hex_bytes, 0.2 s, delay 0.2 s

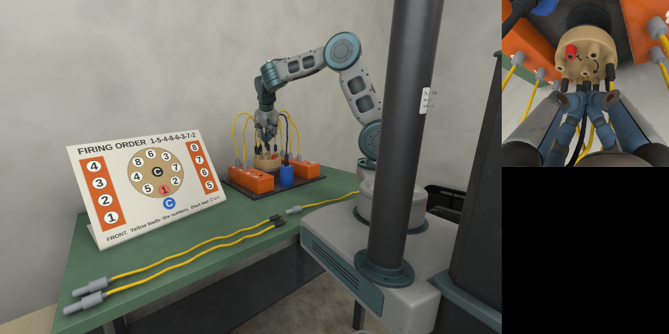R 63 150 1015, 1 82 57, -76 -36 54, 3, tips 0 -8 160, 11 0 160, 0 14 158, -13 0 159. Base. Camera 355, -1 27 96, 100 5 0

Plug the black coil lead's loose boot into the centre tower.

800800800800800800FFF800800800800800800800800800800800800800800800
